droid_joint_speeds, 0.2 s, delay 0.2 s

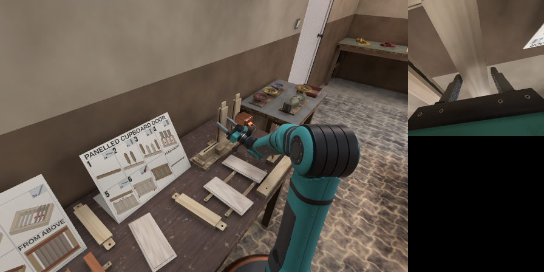R joints 51 4 129 131 76 -145, 603 -414 191, 96 -2 29, 2 100 -1, 66. Base. Camera 97 402 774, 50 -65 -58, -78 -62 3

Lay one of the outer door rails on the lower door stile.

[0.10, -0.11, 0.10, -0.08, 0.05, 0.05, 0.40, 0.000, 0.000, 0.00]
